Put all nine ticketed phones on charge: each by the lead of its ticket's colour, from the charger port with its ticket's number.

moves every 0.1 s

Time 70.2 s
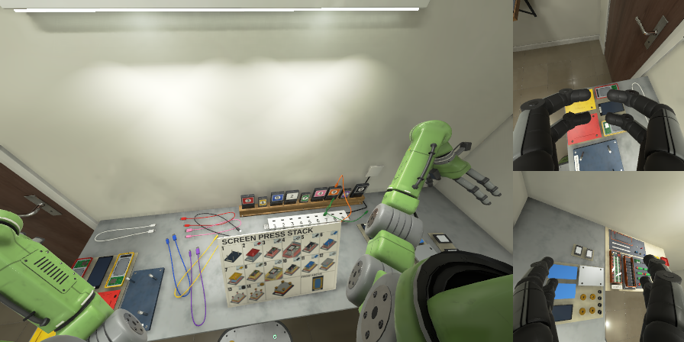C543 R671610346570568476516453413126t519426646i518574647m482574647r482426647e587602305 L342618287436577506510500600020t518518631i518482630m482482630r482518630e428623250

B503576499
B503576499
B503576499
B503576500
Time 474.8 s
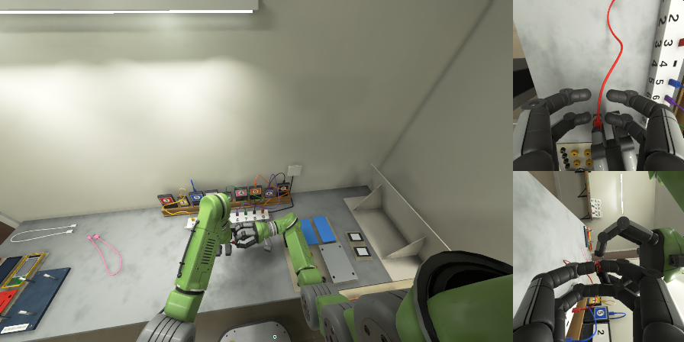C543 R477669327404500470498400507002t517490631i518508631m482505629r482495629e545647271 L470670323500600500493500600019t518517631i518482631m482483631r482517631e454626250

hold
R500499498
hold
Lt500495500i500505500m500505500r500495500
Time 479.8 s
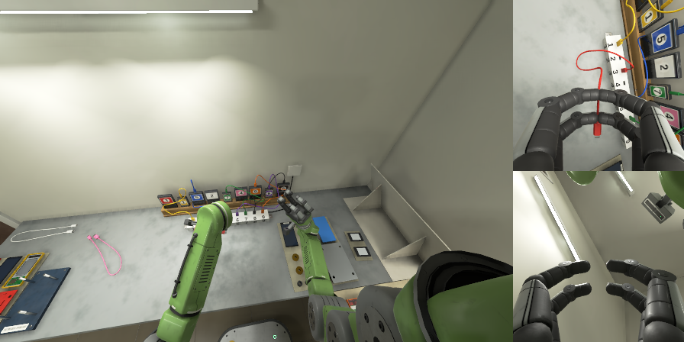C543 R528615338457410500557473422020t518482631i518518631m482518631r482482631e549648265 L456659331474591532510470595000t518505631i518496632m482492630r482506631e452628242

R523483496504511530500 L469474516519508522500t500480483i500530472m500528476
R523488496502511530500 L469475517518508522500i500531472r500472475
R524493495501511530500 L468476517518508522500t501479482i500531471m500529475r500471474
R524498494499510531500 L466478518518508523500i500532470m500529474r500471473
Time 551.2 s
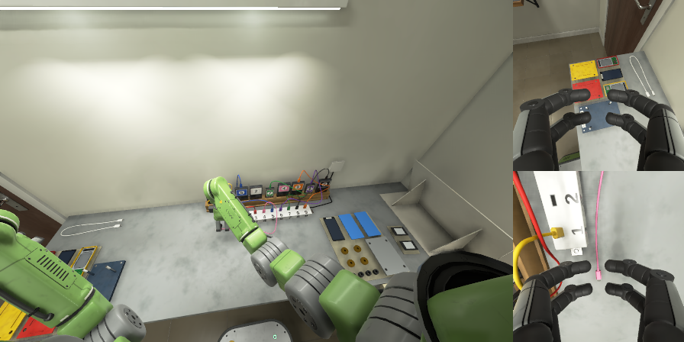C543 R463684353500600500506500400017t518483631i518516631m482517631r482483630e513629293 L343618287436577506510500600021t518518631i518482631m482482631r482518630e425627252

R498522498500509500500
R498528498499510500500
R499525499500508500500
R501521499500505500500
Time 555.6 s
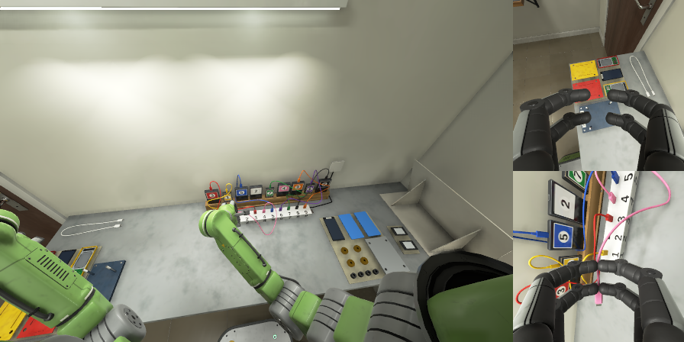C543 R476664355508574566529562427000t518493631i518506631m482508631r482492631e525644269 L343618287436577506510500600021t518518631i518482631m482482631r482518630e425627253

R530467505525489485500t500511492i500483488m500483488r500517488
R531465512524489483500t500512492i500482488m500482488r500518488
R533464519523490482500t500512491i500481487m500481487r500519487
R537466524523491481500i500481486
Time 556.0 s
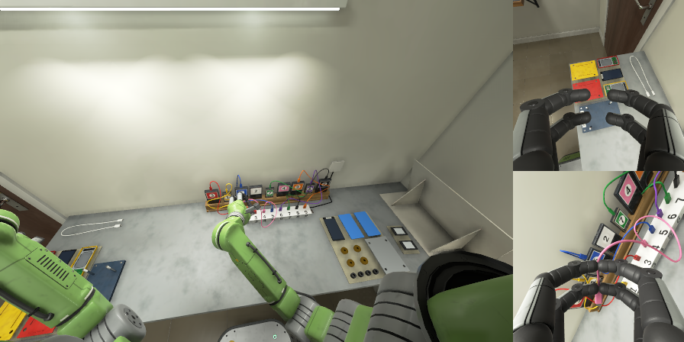C543 R487651361510551586550572452000t518493631i518506631m482508631r482492631e536648261 L343618287436577506510500600021t518518631i518482631m482482631r482518630e425627253

R540469525522491479500t500513491i500480486m500480486r500520486
R544475525521492478500t500514490i500479485m500479485r500521485
R547481524520493477500i500479484
R551489524518494475500t500515489i500478483m500478484r500522484
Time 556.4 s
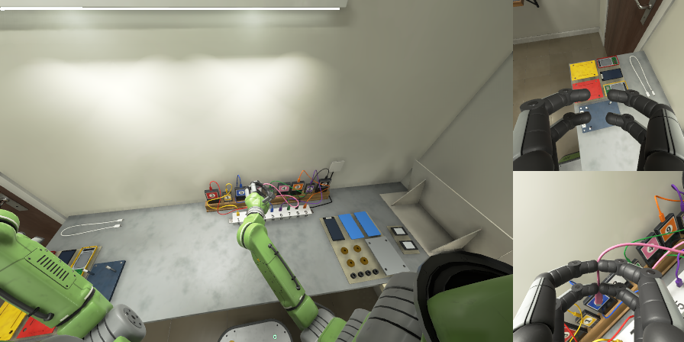C543 R506639373510518598578560481000t518493631i518506631m482508631r482492631e545650254 L343618287436577506510500600021t518518631i518482631m482482631r482518630e425627253

R554496524517494474500i500477482m500477483r500523483
R556501524515494474500t500515488m500476482r500524482
R556504526514493473500t500516488i500476481
R551508530512492473500t500516487i500475480m500475481r500525481
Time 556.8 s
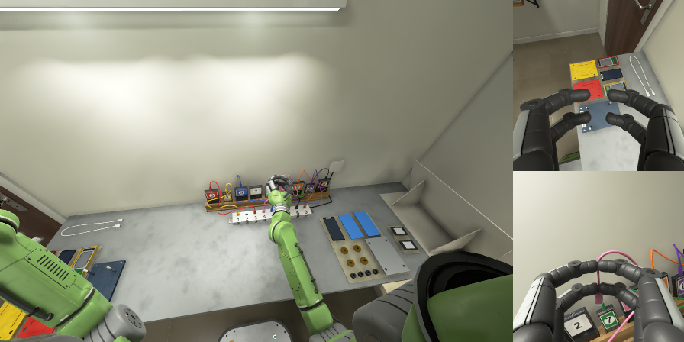C543 R528638384503494600596529499000t518494631i518506631m482508631r482492631e549650248 L343618287436577506510500600021t518518631i518482631m482482631r482518630e424627253

R542512532509491475500t500517487m500475480r500526480
R527511526505492482500t500517486i500474479m500474479r500526479
R513507518502495489500t500518486i500474478m500473478r500527478
R505504512501496493500t500518485i500473477m500473477
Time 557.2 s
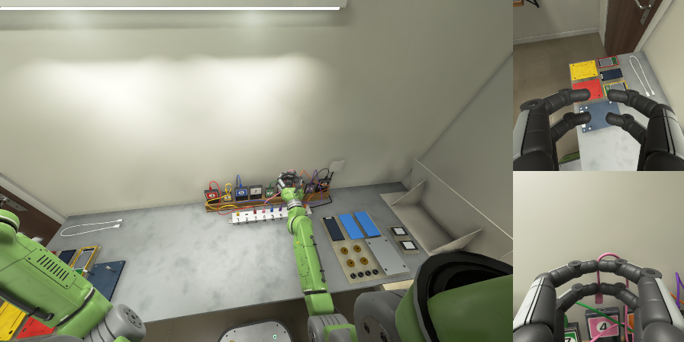C543 R536642393492488599599507509000t518494631i518506631m482508631r482492631e548649254 L343618287436577506510500600021t518518631i518482631m482482631r482518630e424627252

R502504511500496494500m500472477r500528477
R501507510500497496500t500519484i500472476m500472476r500528476e500490513
R501511508500499498500i500471475m500471475r500529475 Le498503502
R501510505t500520483i500471474
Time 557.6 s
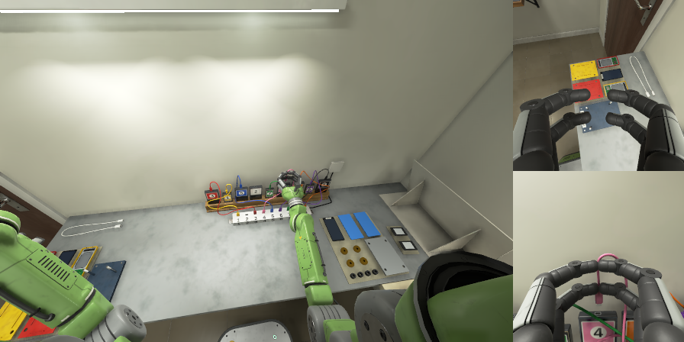C543 R537646398487488598599501513000t518494631i518506631m482508631r482492631e548647260 L343618287436577506510500600021t518518631i518482631m482482631r482518630e424627253

Rm500470474r500530474
Ri500470473m500469473r500530473
R501499498t500521482i500469472m500469472r500531472
Ri500469471m500469471r500531471
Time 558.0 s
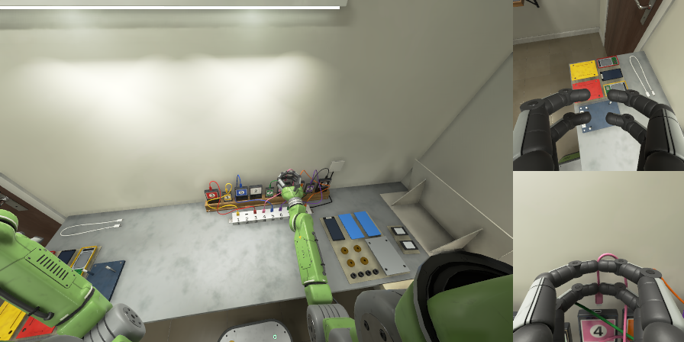C543 R537646398487489599599501513000t518494631i518506631m482508631r482492631e548648260 L343618287436577506510500600021t518518631i518482631m482482631r482518630e424627253

Rt500522481i500468470m500468470r500532470
hold
R500501500t500522480i500468469m500467469r500533469
Rt500523479i500467468m500467468r500533468
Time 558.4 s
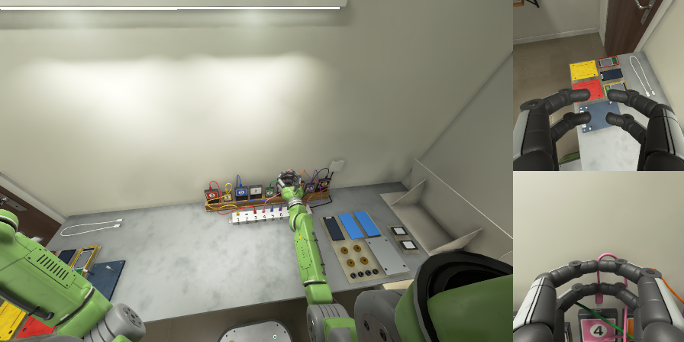C543 R536646399487489599599501513000t518494631i518506631m482508631r482492631e548648260 L343618287436577506510500600021t518518631i518482631m482482631r482518630e424627253

Ri500467467m500466467r500534467
Ri500466466m500466466
R501499498t500524478r500534466
Ri500466465m500465465r500535465
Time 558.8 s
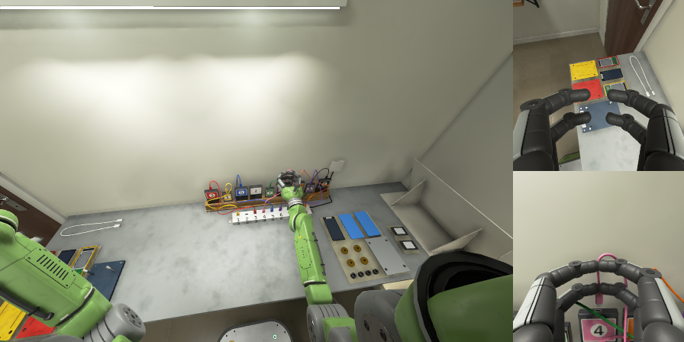C543 R536646398487489599599501513000t518494631i518506631m482508631r482493631e548648260 L343618287436577506510500600021t518518631i518482631m482482631r482518630e424627253

R500501500499500500500t501524477i500465464m500465464
R499503501498501499500
R498504501498501499500t500524477
R499504500498501500500t499524478
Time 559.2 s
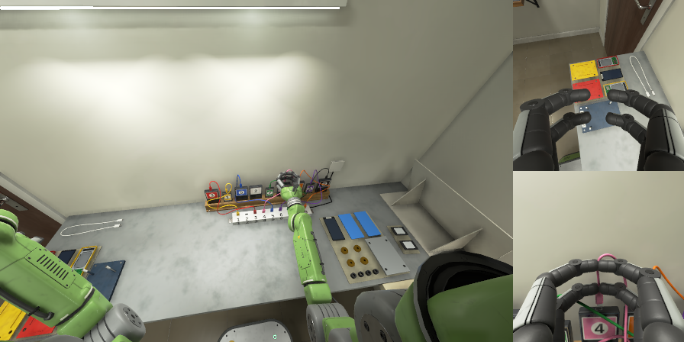C543 R536648399488491599599500512000t519494631i518506631m482508631r482493631e548648260 L343618287436577506510500600021t518518631i518482631m482482631r482518630e424627253

R500503500i500466465
R500503499i500466464
R500503499t499524477
R500503499i500465463
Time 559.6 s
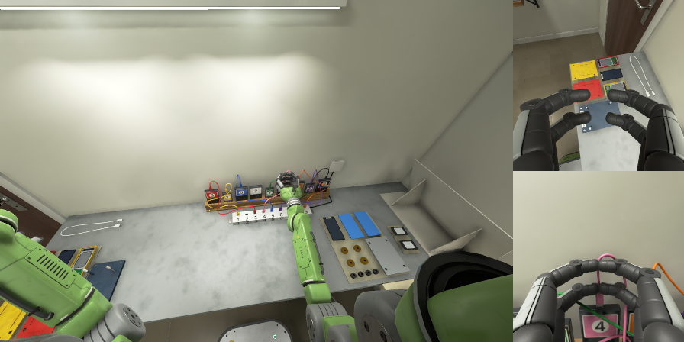C543 R536649399489492599599501512000t519495631i518506632m482508631r482493631e548648260 L343618287436577506510500600021t518518631i518482631m482482631r482518630e424627253

R501505498r500535465
R502506498m500464464
R502508498
R502510498
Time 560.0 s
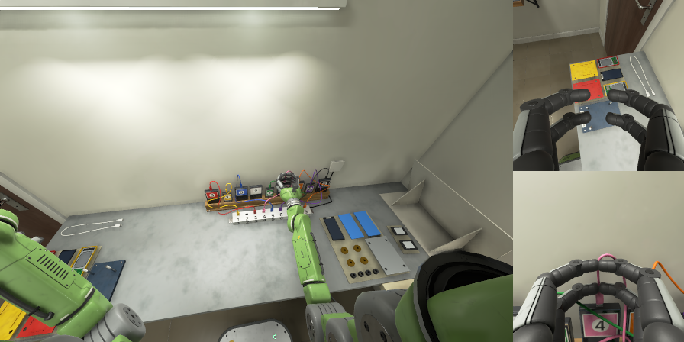C543 R536650400488491599599500512000t519495631i518506632m482507632r482493631e548649261 L343618287436577506510500600021t518518631i518482631m482482631r482518630e424627254

R502513498r500535464
R503514498
R503514498
hold
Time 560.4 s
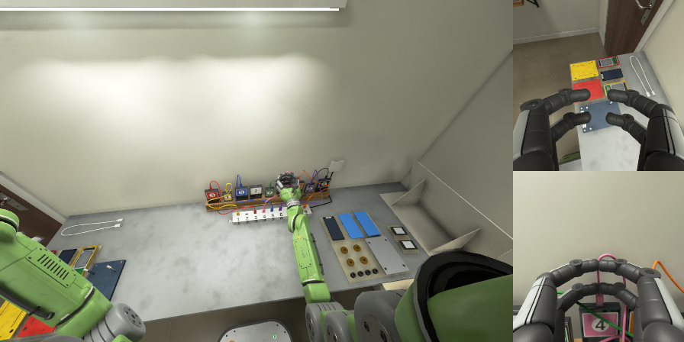C543 R536650400488490599599500512000t519495631i518506632m482507632r482493631e548650262 L343618287436577507510500600021t518518631i518482631m482482631r482518630e424627254

hold
hold
R503515498
R503517498
R503519498
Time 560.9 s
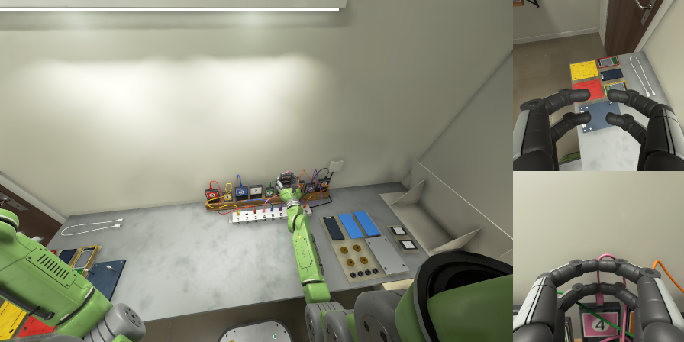C543 R536650400488489599599500512000t519495631i518506632m482507632r482493631e548650262 L343618287436577507510500600021t518518631i518482631m482482631r482518630e424627254

R503520498
hold
R503516498m500464463
hold
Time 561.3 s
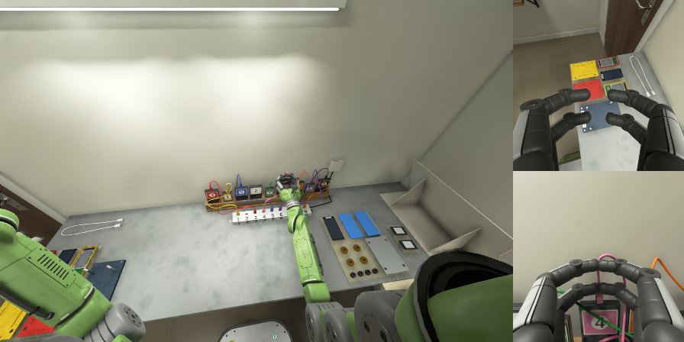C543 R536651400488489599599500512000t519495631i518506632m482507632r482493632e548650262 L343618287436577507510500600021t518518631i518482631m482482631r482518630e424627254

hold
R502512499
R502508499
R501504499
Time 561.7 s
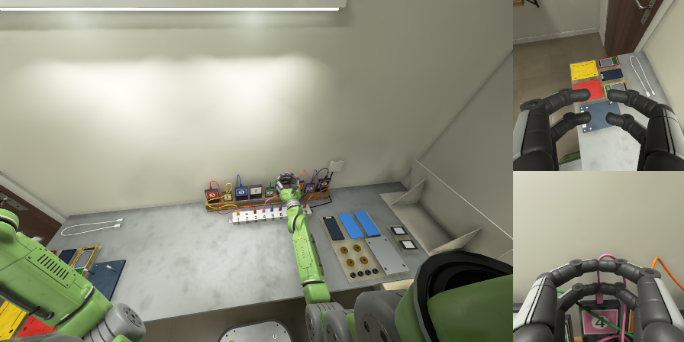C543 R536651400489490599599500511000t519495631i518506632m482507632r482493632e548650262 L343618287436577506510500600021t518518631i518482631m482482631r482518630e424627254

R501500500
R501498499
R501496498
R501496498
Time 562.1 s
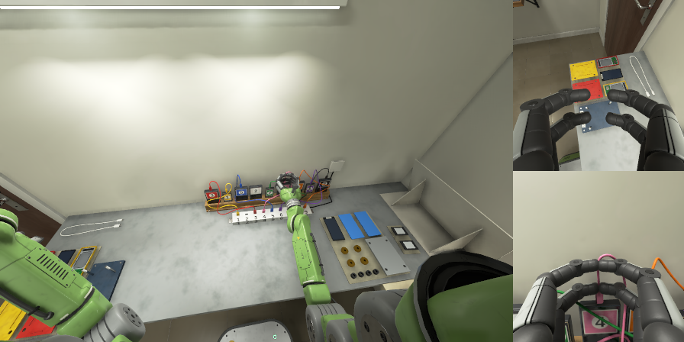C543 R536650399489492599599501511000t519495631i518506632m482507632r482493631e548649260 L343617287436577506510500600021t518518631i518482631m482482631r482518630e424627253

hold
hold
hold
R501501499 L505506504501499496500t500498500i500502500m500501500r500498501
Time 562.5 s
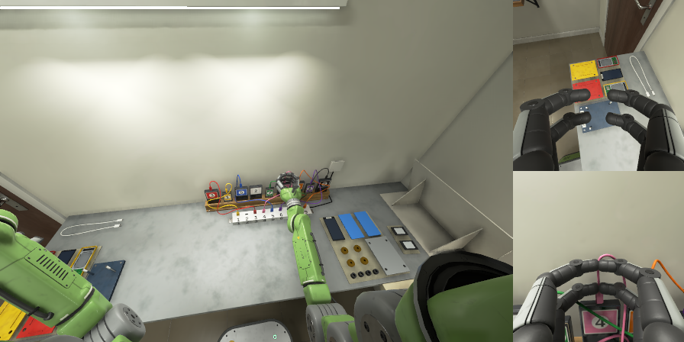C543 R536650399489492599599501511000t519495631i518506632m482507632r482493631e548649260 L343617287436577506510500600021t518518631i518482631m482482631r482518630e424627253

R501503499r500535464 L509514510503498492500t500497498i500503498m500504498r500497499
R501503499t499517484i500473475m500472475r500528475 L513524517505497488500t500499500i500501500m500501500r500499500
R500501498t499508493i500486490m500485490r500515490 L515532523506495484500
R501499489t499494499i500505498m500504498r500496498 L516538530505494482500
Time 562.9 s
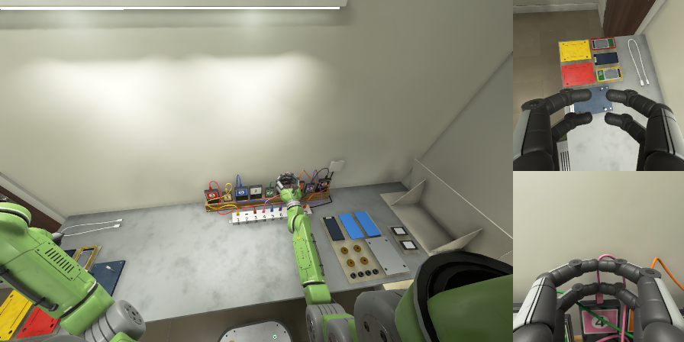C543 R536651399489492599599501512000t519494632i518506632m482507632r482493632e548649260 L348629295452587509503492600018t518517631i518483630m482484631r482517630e424627255

R504498478t499486501i500513499m500512499r500488499 L516541534504493481500
R510498466498504499500t499485499i500515499m500513498r500486499 L520542533503492480500e495496512
R517500459495510498500t500491500m500509500r500491501e501499477 L524542529502491480500e498494510
R530501463490517497500t500499499i500504500m500503500r500497500e503500464 L529542525500491481500e501493509
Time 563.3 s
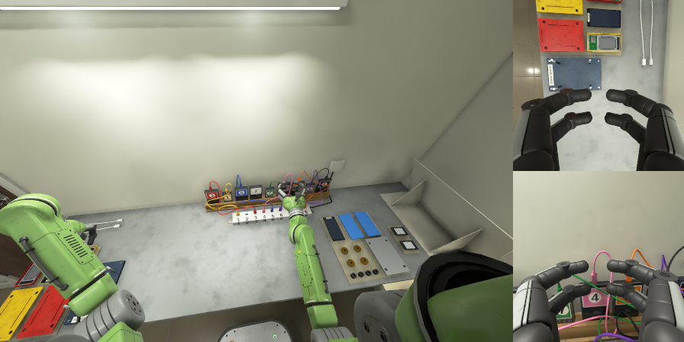C543 R541652386497497600600499503024t518480631i518520630m482519630r482481631e549649248 L358648309477597507488490599018t518517631i518483630m482484631r482517630e422626259

R543501471487524497500i500499500r500501500e502500477 L531540523498492482500e500496510
R550503482483525498500m500499500e501500493 L527536521497493485500e498499512
R556496492483526500500e499499510 L520529520497495488500
R558490492483525502500e498499518 L514522516498497492500
